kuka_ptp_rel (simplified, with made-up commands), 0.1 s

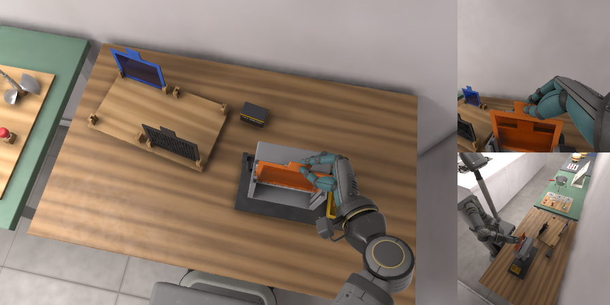R joints -22 -19 -54 106 48 58 -26, 433 -98 318, 29 68 -67, 96 -22 19, 0, tips 13 32 105, 19 43 106, 4 45 105. Torso joints 509. Base. Camera 207 1 923, 35 7 -94, 20 -98 0

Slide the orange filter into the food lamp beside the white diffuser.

PTP_REL {A1 -0.06, A2 -3.42, A3 0.52, A4 5.17, A5 2.24, A6 -6.08, A7 -4.23}
